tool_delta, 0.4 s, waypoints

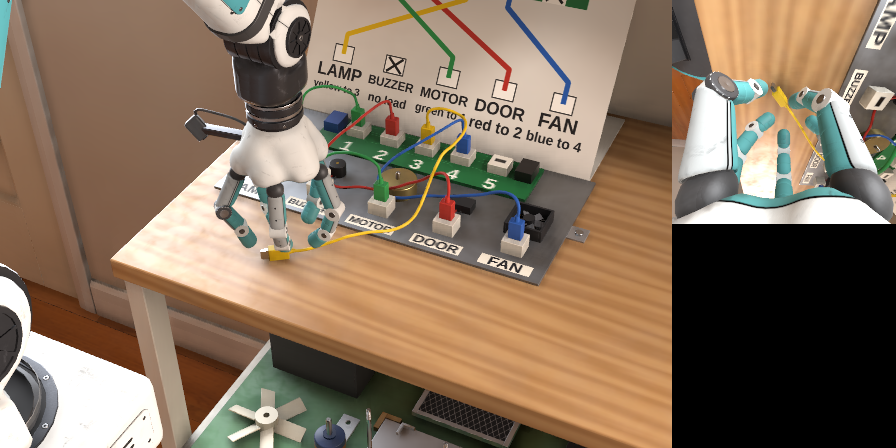R -86 721 904, 1 100 0, 97 0 24, 60, tips 0 -42 147, 21 -7 147, 22 30 147, -21 28 147, -19 -6 146. Base. Camera 1583, -3 62 78, 100 4 0

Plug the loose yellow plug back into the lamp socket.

R502495523501500510501t500500500i500500500m500500500r500500500l500500500 B500500500
